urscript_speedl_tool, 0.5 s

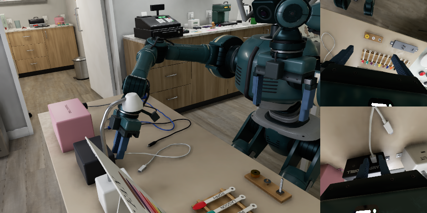R -153 429 667, -32 93 -18, 49 0 -87, 28. L 263 253 552, 0 100 0, 54 0 -84, 110. Base. Camera 484, -2 39 92, 100 6 0

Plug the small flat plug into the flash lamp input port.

speedl(in_tool([0.028, 0.009, -0.063, -0.05, -0.03, -0.09]), a=5) # right
rq_move(191) # right
speedl(in_tool([0.000, 0.000, 0.000, 0.00, 0.00, 0.00]), a=5) # left
rq_move(0) # left
set_base([0.000, 0.000, 0.000])
